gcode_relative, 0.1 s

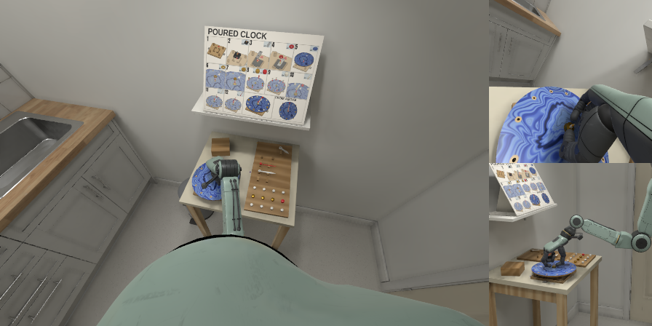R 621 -38 44, 5 0 -100, 98 20 5, 10, tips 22 35 129, 23 78 131, 8 52 89, -13 48 79. Base. Head -17 53. Camera 101 -22 822, 58 -18 -80, -30 -96 0

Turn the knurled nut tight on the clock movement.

G91 G1 X0.5 Y1.1 Z0.0 A0.1 B-0.2 C7.5 S10.6
